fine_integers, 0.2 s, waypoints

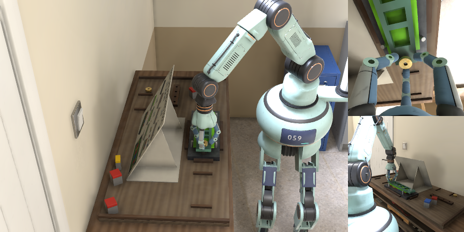R 287 -401 88, 0 0 -100, 66 75 0, 38, tips 0 -27 147, 24 13 147, -23 14 146. Base. Camera 1689 -372 1165, -82 -8 -56, -8 100 -3
28700,-40065,8820,11036,29384,-15,3797,0,-2709,14682,2373,1311,14656,-2299,1367,14643,0,0,0

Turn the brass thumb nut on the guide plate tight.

28701,-40063,8820,3328,31210,-3,3802,0,-2690,14678,2454,1340,14653,-2383,1425,14643,-8,-3,0
